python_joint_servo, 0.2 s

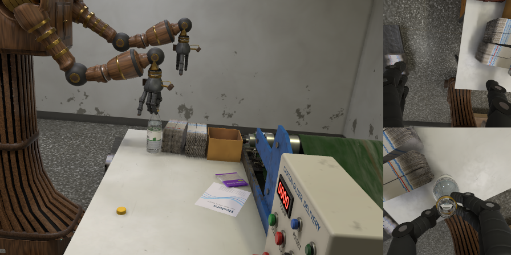R joints 28 -10 84 -9 -112 116, 595 -165 218, 1 0 -100, -42 -91 0, 14, tips 0 -16 144, 23 14 146, 0 15 146, -23 77 145. L joints 53 0 62 0 -115 90, 699 237 335, 0 0 -100, 0 -100 0, 126, tips 0 76 145, 23 -74 147, 0 -74 147, -23 -74 147. Torso joints 888. Camera 728 -1691 662, 3 95 -32, 100 0 8
right.servo_j([0.493, -0.170, 1.468, -0.166, -1.951, 2.027])
right.gripper.move(0.014)
right.move_thumb(0.000, -0.016, 0.144)
right.move_index(0.023, 0.014, 0.146)
right.move_middle(0.000, 0.015, 0.146)
right.move_ring(-0.023, 0.077, 0.145)
left.servo_j([0.926, 0.000, 1.074, -0.001, -2.000, 1.571])
left.gripper.move(0.126)
left.move_thumb(0.000, 0.076, 0.145)
left.move_index(0.023, -0.074, 0.147)
left.move_middle(0.000, -0.074, 0.147)
left.move_ring(-0.023, -0.074, 0.147)
torso.move(0.888)

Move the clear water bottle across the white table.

right.servo_j([0.476, -0.195, 1.452, -0.187, -1.918, 2.033])
right.gripper.move(0.000)
right.move_thumb(0.000, -0.002, 0.138)
right.move_index(0.023, 0.002, 0.141)
right.move_middle(0.000, 0.003, 0.141)
left.servo_j([0.925, -0.001, 1.077, -0.001, -2.002, 1.571])
